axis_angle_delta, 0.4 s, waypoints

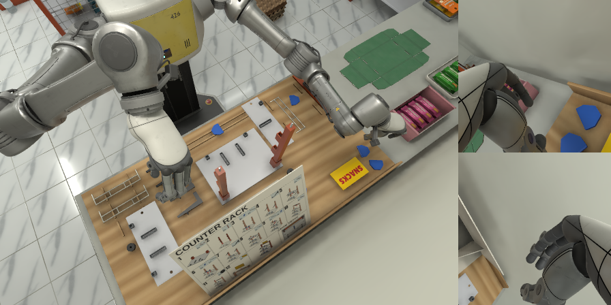R 655 -234 1246, 11 -48 -87, 98 21 1, 30, tips 15 27 134, 25 74 136, 6 74 135, -11 74 131. L 802 449 911, 2 12 -99, -47 -88 -12, 29, tips 15 -20 122, 16 -82 123, 7 -47 80, -11 -43 71. Base. Camera 839 -190 1701, -33 19 -92, 54 84 -2

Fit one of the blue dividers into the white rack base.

right position: 0.0 0.0 0.0; gripper: 3.0; thumb: 0.0 0.0 0.0; index: 0.0 0.1 0.0
left position: 0.0 0.1 -7.7; rotation: -0.68 0.07 0.73 10.4; gripper: 2.8; thumb: 0.0 0.0 0.0; index: 0.0 0.0 0.0; middle: 0.0 0.0 0.0; ring: 0.0 0.0 0.0
base: 0.0 0.0 0.0
